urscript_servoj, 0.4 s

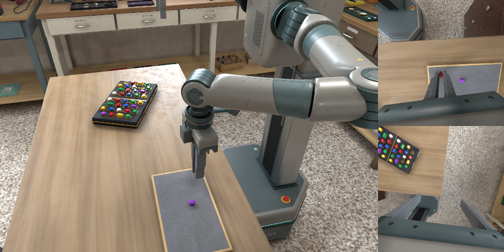R joints 121 52 -94 122 -63 97 -109, 459 -247 259, 0 0 -100, 0 -100 0, 128. L joints 102 81 -106 113 -90 86 -142, 473 514 45, 0 0 -100, -12 99 0, 13. Torso joints 662. Base. Camera 615 1064 629, -17 -78 -60, -98 21 0
servoj([2.1067, 0.8992, -1.6422, 2.1299, -1.1034, 1.6877, -1.8948]) # right
rq_move(0) # right
servoj([1.7879, 1.4211, -1.8489, 1.9680, -1.5661, 1.4962, -2.4773]) # left
rq_move(230) # left
set_torso([0.662])
set_base([0.000, 0.000, 0.0000])

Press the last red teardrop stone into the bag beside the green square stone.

servoj([2.1047, 0.8997, -1.6432, 2.1311, -1.1057, 1.6860, -1.8948]) # right
servoj([1.8272, 1.2271, -1.8554, 2.0651, -1.5183, 1.4893, -1.6531]) # left
rq_move(255) # left
set_torso([0.663])
set_base([0.000, 0.000, 0.0001])
